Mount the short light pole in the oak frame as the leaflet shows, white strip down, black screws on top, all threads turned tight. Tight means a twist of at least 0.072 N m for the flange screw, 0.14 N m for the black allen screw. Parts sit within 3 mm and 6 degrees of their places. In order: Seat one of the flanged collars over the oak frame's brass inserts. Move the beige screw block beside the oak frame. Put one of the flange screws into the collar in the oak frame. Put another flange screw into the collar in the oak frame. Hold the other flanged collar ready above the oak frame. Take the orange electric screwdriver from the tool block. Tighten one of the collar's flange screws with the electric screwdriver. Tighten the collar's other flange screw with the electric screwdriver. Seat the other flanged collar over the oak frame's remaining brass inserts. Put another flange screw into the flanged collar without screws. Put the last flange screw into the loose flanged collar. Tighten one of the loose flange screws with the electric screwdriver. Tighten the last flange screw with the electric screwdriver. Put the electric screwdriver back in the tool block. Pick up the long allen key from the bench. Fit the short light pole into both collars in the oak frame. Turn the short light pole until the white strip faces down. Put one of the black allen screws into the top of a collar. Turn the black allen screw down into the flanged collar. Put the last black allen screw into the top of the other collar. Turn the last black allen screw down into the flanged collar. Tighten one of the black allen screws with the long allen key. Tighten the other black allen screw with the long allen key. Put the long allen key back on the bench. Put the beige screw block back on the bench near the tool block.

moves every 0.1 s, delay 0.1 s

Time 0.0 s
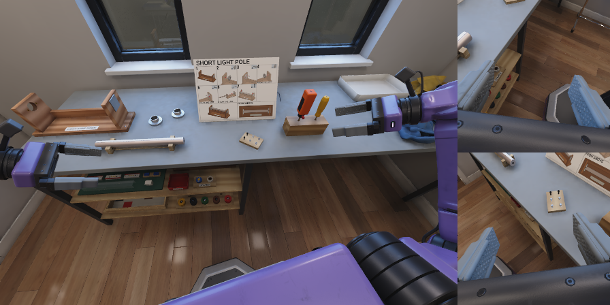C550 R576584342424553538546502589094e621608257 L412594311579553531536500407094e364569210 E484551

hold
E510496
E531488
E554480
E563477
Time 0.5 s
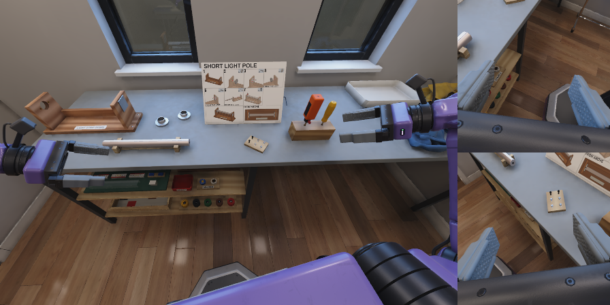C549 R583584336427553543552502585094e622609248 L418595316581553525530500405094e363570219 E488549

E550482
hold
hold
hold
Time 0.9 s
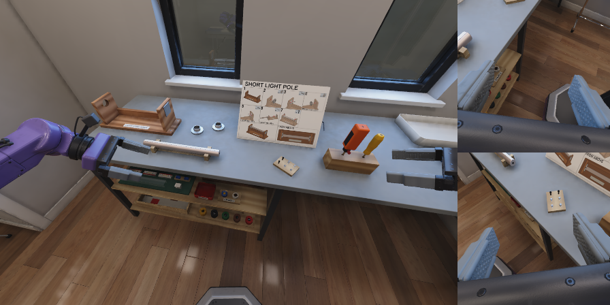C545 R603586316437553557568502573094e624610222 L437596329584553509510500401094e364572245 E500545

hold
hold
hold
R497502502496501496500e505489499
R493504504491502492500e510476500
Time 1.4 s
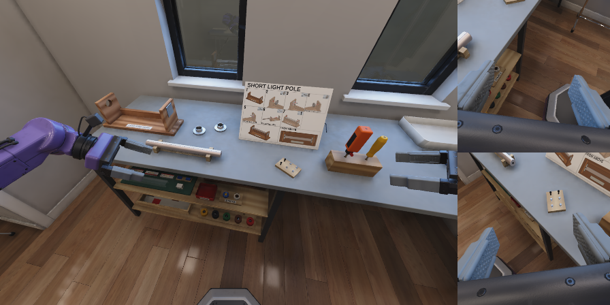C545 R604586316438553557569502573094e624610221 L438596330584553508509500400094e364572246 E500545

R487507508484503485500e516459508
R482509510477505479500
R478510513473506474500
R475509514473507474500
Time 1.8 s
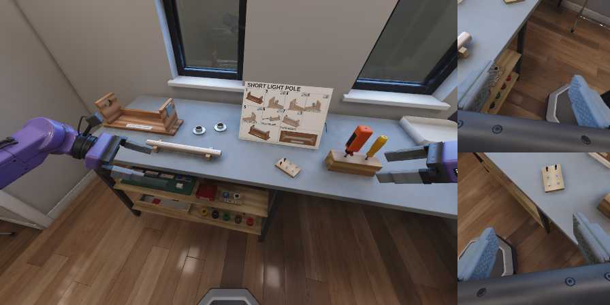C545 R599588319454577544573504569094e629597224 L438596330584553508510500400094e364572246 E500545

R470509518479508479500
R465507522488510486500
R458507527499512495500
R453506531508513502500
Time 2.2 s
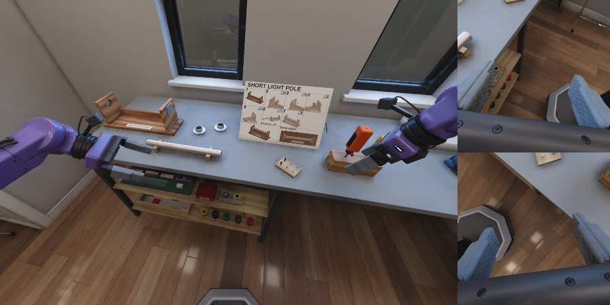C545 R587592326479594526581501559094e631574239 L438596330584553508510500400094e364572246 E500545

R450506534514513506500
R449505536517513508500
R449504536517513508500
R449503535517513509500
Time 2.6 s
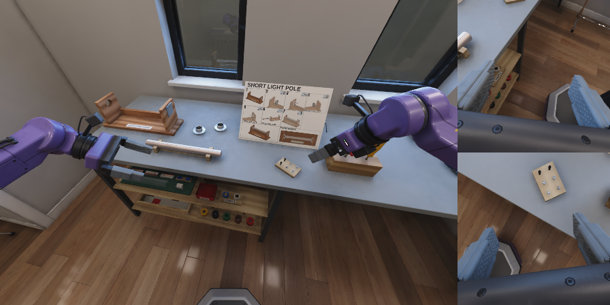C545 R569594339480587545590498544094e628566248 L438596330584553508509500400094e364572246 E500545

R452503534516513508500
R455503530515512508500
R466502524512509506500
R476500516509505505500
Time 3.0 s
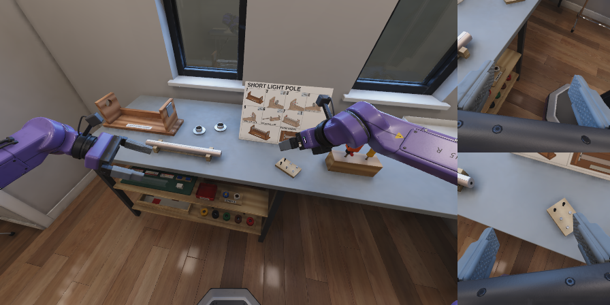C545 R551596352482576563596499528094e623560259 L438596330584553508510500400094e364572246 E500545

R488499508506503503500
hold
hold
R501499500
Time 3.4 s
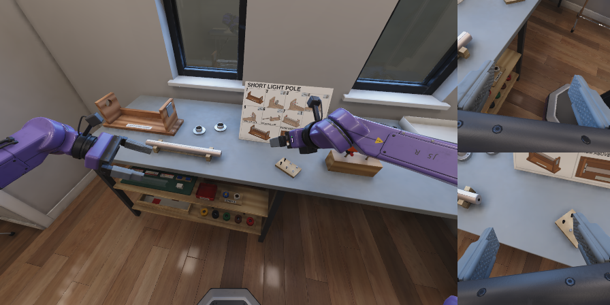C545 R547596355483571568597500524094e621558263 L438596330584553508509500400094e364572246 E500545

hold
hold
hold
R501499500
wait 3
L500499500
L502497502501500499500
L506492505502499497500
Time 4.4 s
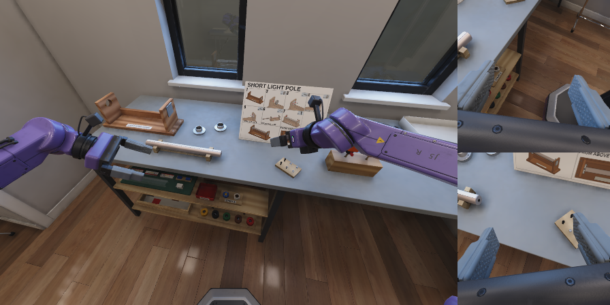C545 R547596355483571569597500524094e621558263 L438596330584553508509500400094e364572246 E500545

L511487508504497494500
L515481512506496491500
L518475516508495489500
L521469520510493487500
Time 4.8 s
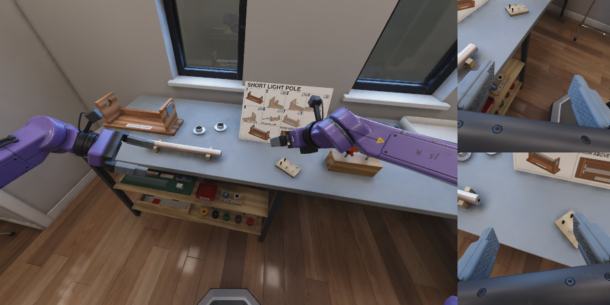C545 R547596355483571569597500524094e621558263 L441592333587547513512504401094e364571247 E500545

L522464523511491485500e501500506
L522460526512489483500e501502507
L520458529512487482500
L517457532512484483500
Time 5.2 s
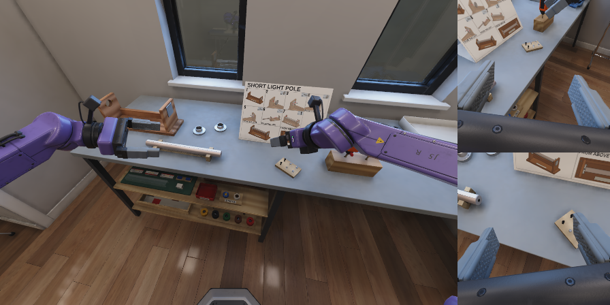C545 R547596355483571569597500524094e621558263 L450579341592528527524513404094e365570250 E500545

L513457535511481483500
L509459536509479484500e503501512
L504465536507477485500
L499473536504475487500
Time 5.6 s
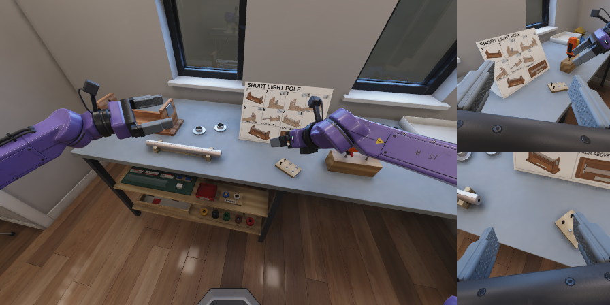C545 R547596355483571569597500524094e621558263 L455563354587503549548518414094e366568254 E500545

L494482535500474490500
L491492532496473493500
L488502528492473495500e504504513
L488513522489475498500e504509514
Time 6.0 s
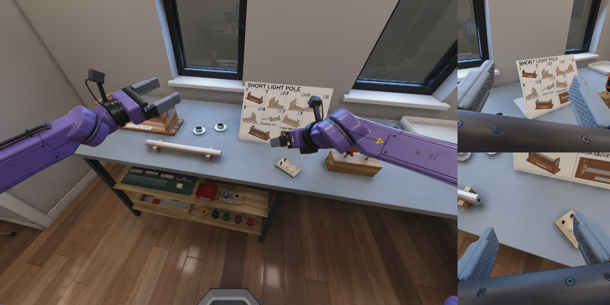C545 R547596355483571569597500524094e621558263 L454556367566492574575511435094e368568259 E500545

L488525516484477501500e504511514
L489533509481480503500e505510514
L492539502478483505500e505508513
L494543495477486506500e505508512
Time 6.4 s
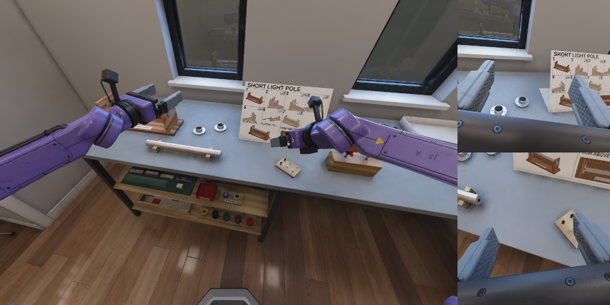C545 R547596355483571569597500524094e621558263 L450563374541507591591501459094e370572264 E500545

L497544488476490507500e505511512
L499543482476493507500e504512510
L500541478476495507500e504509509
L502537475478497507500e504507508
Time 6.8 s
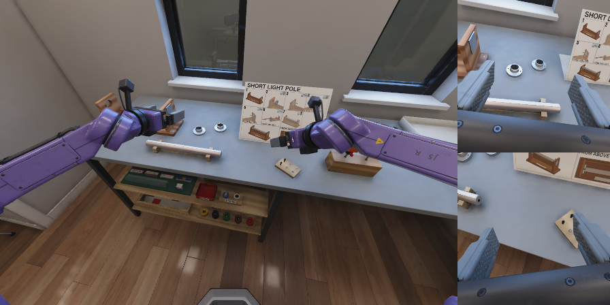C545 R547596355483571569597500524094e621558263 L448580370526538589596499473094e371576268 E500545

L503531475480499506500e503508507
L503526476482501505500e503508506
L502521479485501503500e503506505
L502516484488501503500e501504504
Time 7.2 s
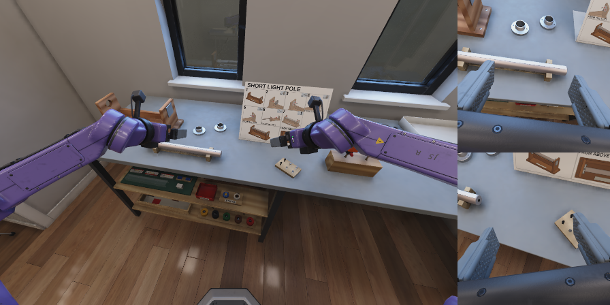C545 R547596355483571569597500524094e621558263 L449592361520561576597500474094e373579271 E500545

L502510489492501502500e501502503
L501505494e501501502
L501502497
hold
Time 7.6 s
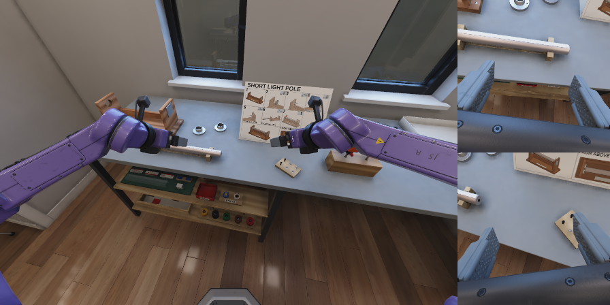C545 R547596355483571569597500524094e621558263 L450596356519570568596500473094e373580272 E500545

hold
hold
B502500499
B511500495
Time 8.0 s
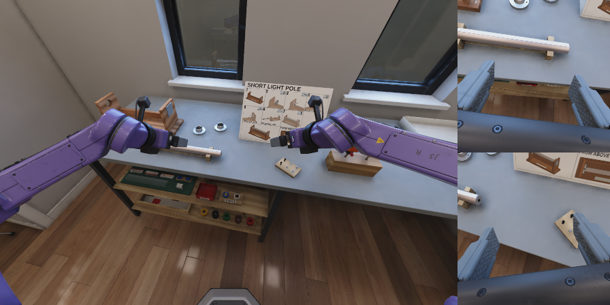C545 R547596355483571569597500524094e621558263 L450596356519570568596500473094e373580272 E500545

R500500501 B524500488
L500502504499500500500 B538499481
B548499475
R502503504 B557499472
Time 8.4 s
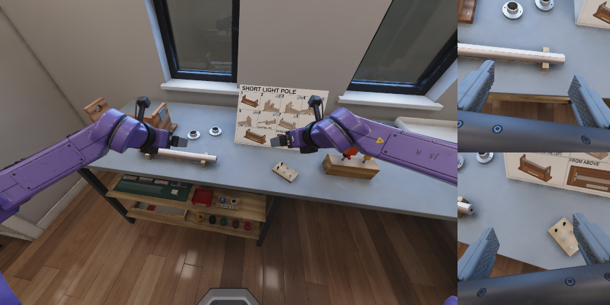C544 R547595355483570569597500524094e621558262 L450596356519570568596500473094e373580269 E500545

B562498470
B564498467
L501500500 B563498469
B559498472
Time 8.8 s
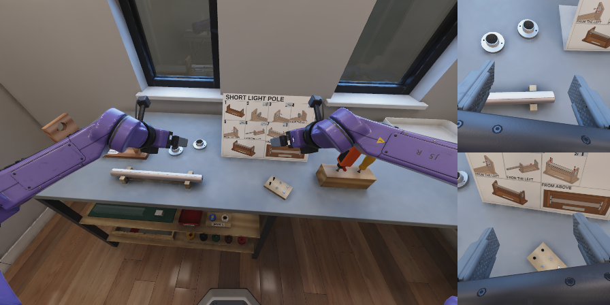C545 R547596355483571569597500524094e621558261 L450596356519571568596500473094e373580267 E500545

B552499474
B542499480
B531499485
R499498497 L499498496 B517500491
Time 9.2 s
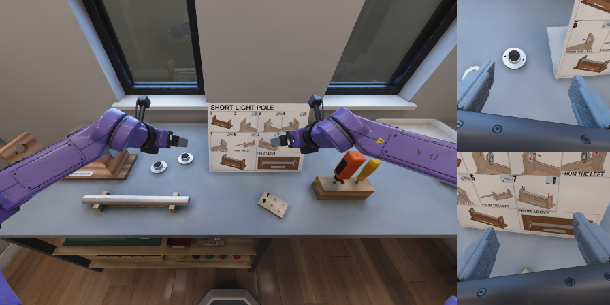C545 R547596355483571568597500524094e621558261 L450597356519571568596500473094e373579268 E500545

R499498497
hold
hold
hold
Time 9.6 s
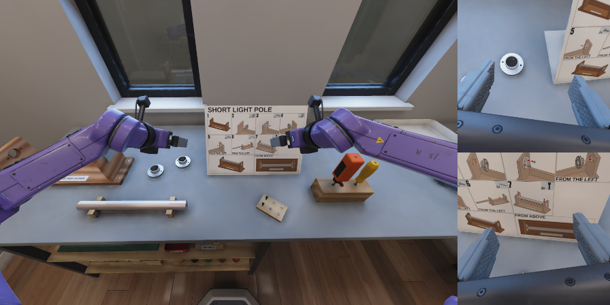C545 R547596355483571569597500524094e621558263 L450596356519571568596500473094e374580272 E500545

hold
hold
hold
hold
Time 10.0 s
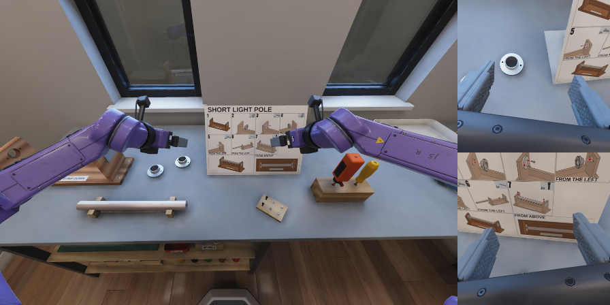C545 R547596355483571569597500524094e621558263 L450597356519571568596500473094e373580271 E500545

L495505499500499500494
L488511499499499500488
L477521497498497500500
L467529495497496500494
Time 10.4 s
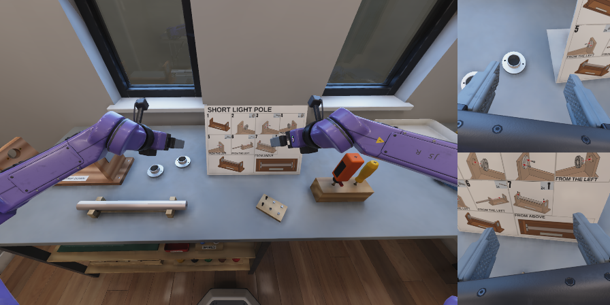C545 R547596355483571569597500524094e621558263 L447599356518571568597500474082e372580270 E500545

L460536494497495501500
L456539494497495501494
L455541494497495501500
L456541495497495501500
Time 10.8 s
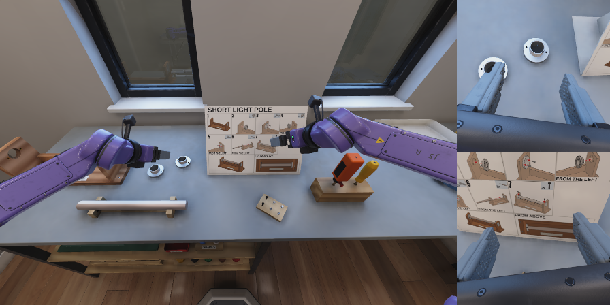C545 R547596355483571569597500524094e621558263 L432612354513574566598500480070e367582259 E500545

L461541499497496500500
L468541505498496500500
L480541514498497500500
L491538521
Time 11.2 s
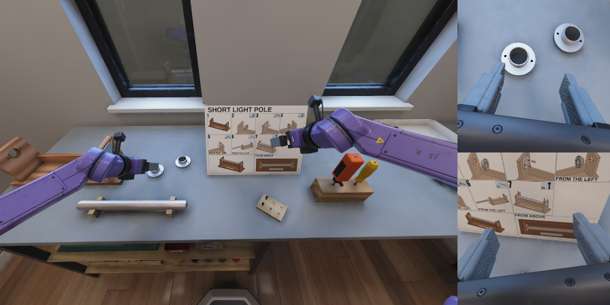C545 R547596355483571569597500524094e621558263 L418628355510576564599499486070e365582251 E500545

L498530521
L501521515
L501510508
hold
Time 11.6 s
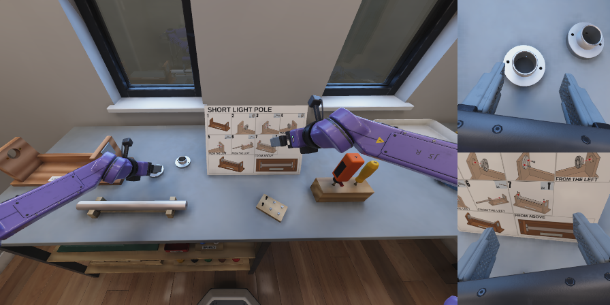C545 R547596355483571569597500524094e621558263 L417639361509577563599499486070e366586256 E500545

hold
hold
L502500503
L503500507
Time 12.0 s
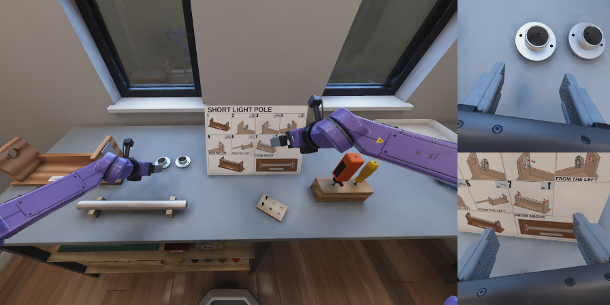C545 R547596355483571569597500524094e621558263 L417639362509577564599500486070e367586257 E500545

L505500513500500501500e505507512
L506499518
L507500521
L506500522
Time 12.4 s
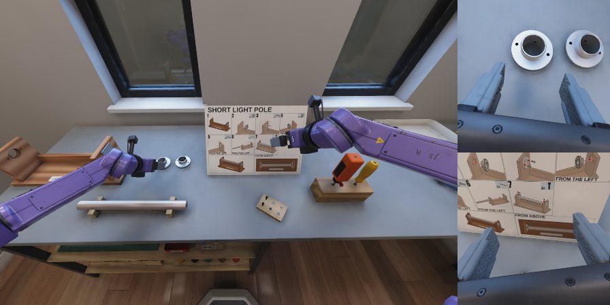C545 R547596355483571569597500524094e621558263 L419639367509577563599500486070e369588261 E500545

L505500517
L504499512
hold
L501500502
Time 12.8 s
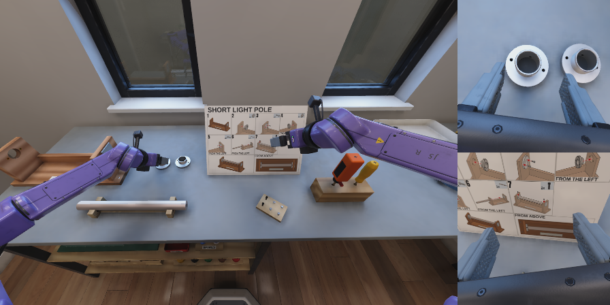C545 R547596355483571569597500524094e621558263 L421639373509577564599500486070e371589267 E500545

hold
hold
L498502503500500500494
L497506507
L496512513
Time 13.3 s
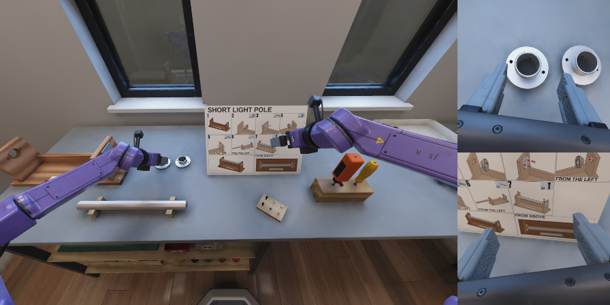C545 R547596355483571569597500524094e621558263 L421640374508577564599500486064e372590268 E500545

L497517517
L498519518500499500500
L500518517
L500513512
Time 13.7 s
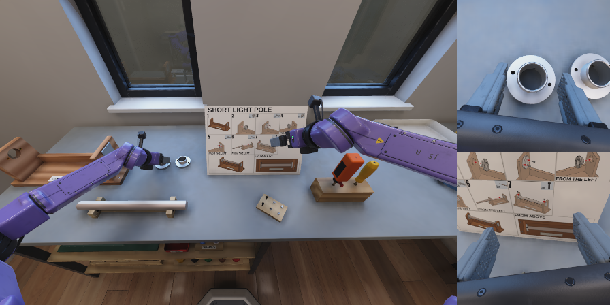C545 R547596355483571569597500524094e621558263 L420646380508577563599500487064e375592272 E500545

L500507507
L500503502
hold
hold
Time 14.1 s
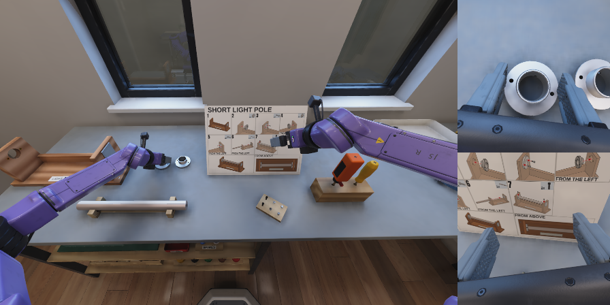C545 R547596355483571569597500524094e621558263 L420649383508577564599500487064e377594274 E500545

hold
L500500500500500500460
L500500500500500500460
L500500500500500500460
L500499500500500500490
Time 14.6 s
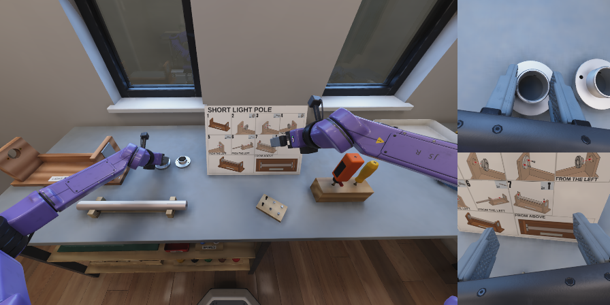C545 R547596355483571569597500524094e621558263 L420649383508577564599500487040e377594274 E500545

L500499500500500500490
L500499500500500500490
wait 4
R497501499497502503500 L500494500
R493502498493504507500 L500487500
R487503497487508512500 L500476499501501498500
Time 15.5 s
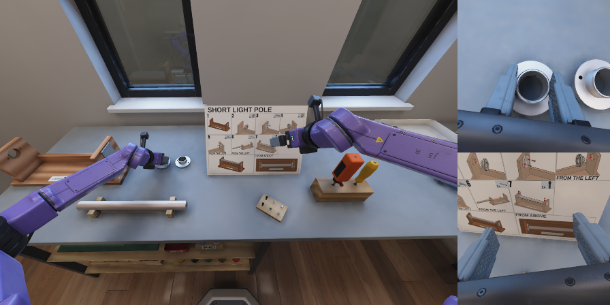C545 R547596355482572567597503523094e621558263 L420648383508577564599500487040e377593274 E500545

R483504496482512517500 L499468497501503495500
R478504495478514521500 L497464494502506489500
R475504494475516524500 L497464490503509484500
R474504494474516525500 L500466487505512479500e485499472
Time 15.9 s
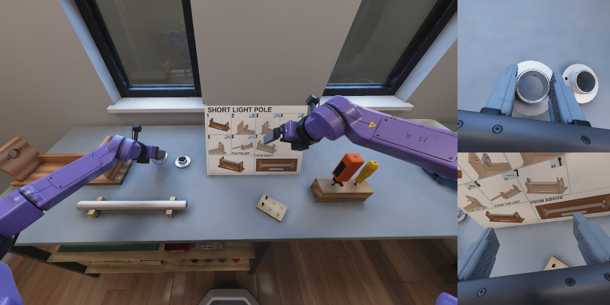C545 R540598353473581552596529504094e617557268 L419636381518575564598492482040e374590271 E500545

R474503494474516525497 L505468485506514476500e487501473
R474503494475516524500 L516470485506514475500
R474502494475516524500 L526470486506513476500
R474502495475516525500 L537472486505513477500
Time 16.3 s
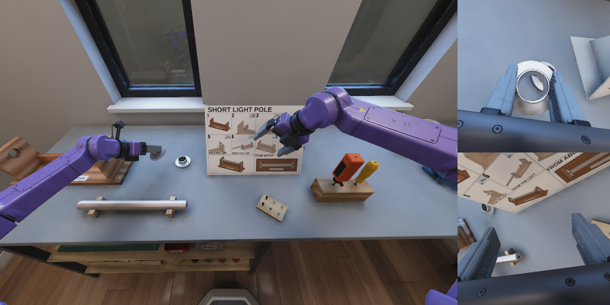C545 R530599351455584532579554470091e614558274 L423624376549560563587465465040e369589262 E500545

R474501496475516525500 L542472486505513478500
R474501496475516525500 L545472485505513478500
R474500496475516525500 L545472485505512479500
R474500496475516525500 L545473485505512479500
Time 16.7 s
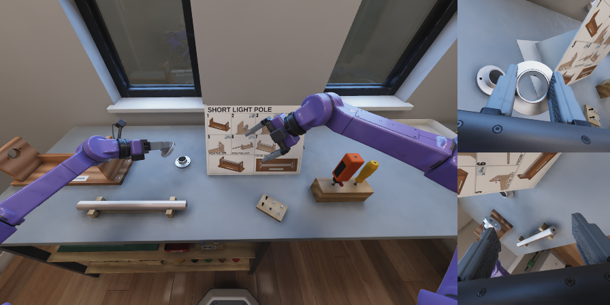C545 R520599350434573518550560437091e612563278 L438614370573539556567446449040e369591260 E500545

R474499497475516525500 L544473484505512478500
R475499498475516525500 L544472484505512478500
R475498499474516525497 L542472484505512478500
R475498499474516525500 L542471484505512479500
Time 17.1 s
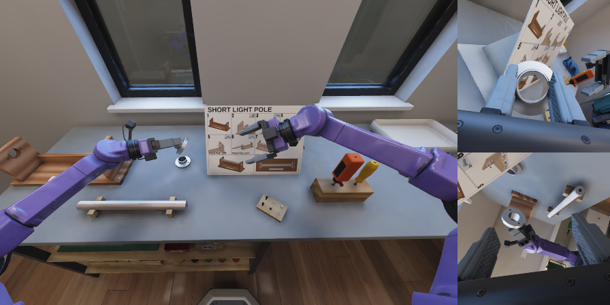C545 R510599349416554513516545412089e612571280 L455604364588513545542434437040e371597262 E500545

R476498499475516524500 L541472484505512479500
R478498499477515523500 L539473485505512480500
R480499499479514522500 L535475486504511481500
R485499500483511517500 L526481489503508485500
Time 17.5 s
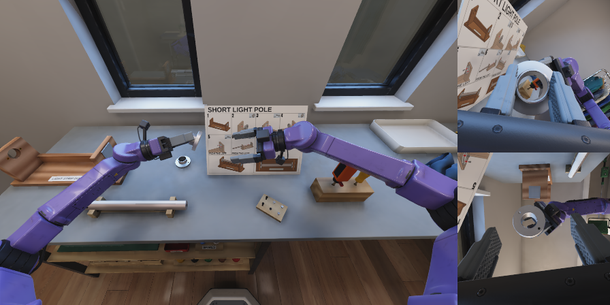C545 R501598349406530517487515402088e612578281 L470593358594486530513431429040e377607267 E500545

R489499500488508512500 L517486492502505490500
Re499511500 L509493496501503495500
hold
hold
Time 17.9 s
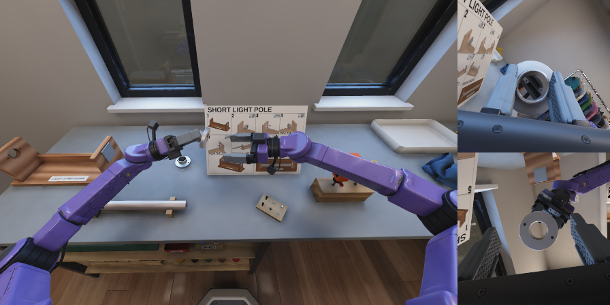C545 R497598349405519523476499403088e612584281 L476589356594474524500432427040e383614270 E500545

R500500500500500500500
hold
hold
R496499500500500500497
R490497502500500500496
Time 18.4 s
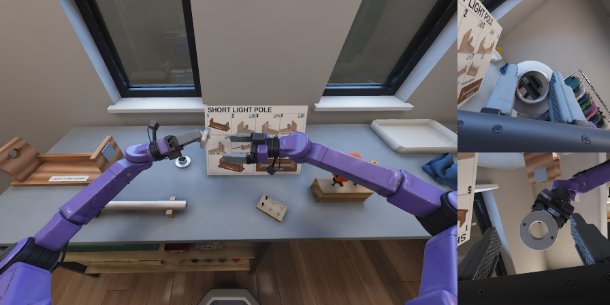C545 R497598349405519523476498403088e612585281 L476589356594474524500432427040e383614271 E500545

R481495504
R474493505e482500517 L499500499500500499500
R470492506
R469492506
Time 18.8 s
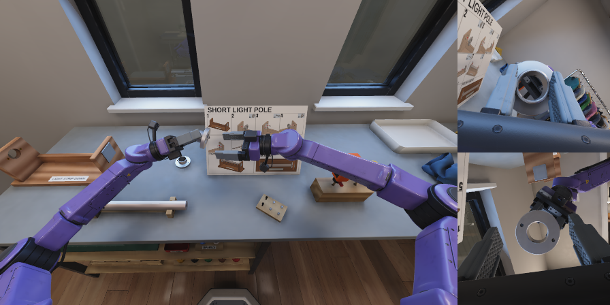C545 R489597351405520523477498403084e608584285 L476589356594474524499432427040e383614270 E500545

R474493506501501501500 L501499500
R480494504
R488496503
R494497501
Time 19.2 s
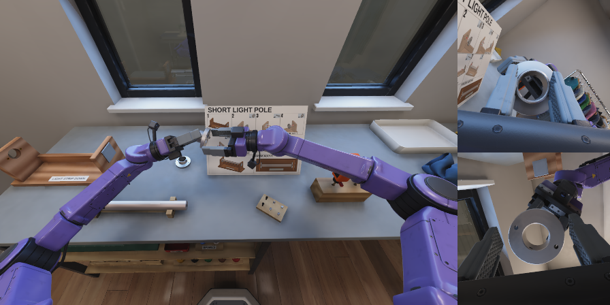C545 R480594353405519523476499403084e601583291 L476589356594473524499432427040e383614270 E500545

R498500500
hold
R500500500
R500500500500500500460
R500500500500500500460
